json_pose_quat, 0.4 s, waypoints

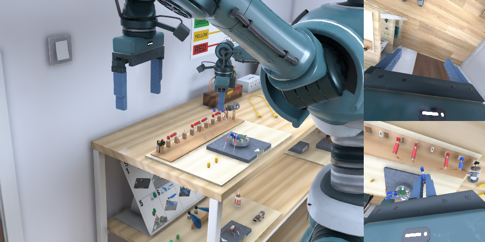R 482 -422 118, 0 0 -100, 34 -94 0, 9. L 370 265 372, 0 0 -100, 0 100 0, 110. Base. Camera -93 944 647, 44 -82 -37, -87 -49 3
{"right": {"position": [0.482, -0.422, 0.118], "rotation": [0.001, -0.985, -0.174, 0.000], "gripper": 0.009}, "left": {"position": [0.370, 0.265, 0.372], "rotation": [0.000, -0.001, 1.000, 0.000], "gripper": 0.110}, "base": [0.000, 0.000, 0.000]}

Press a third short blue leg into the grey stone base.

{"right": {"position": [0.433, -0.407, 0.118], "rotation": [0.002, -0.880, -0.474, 0.001], "gripper": 0.000}}
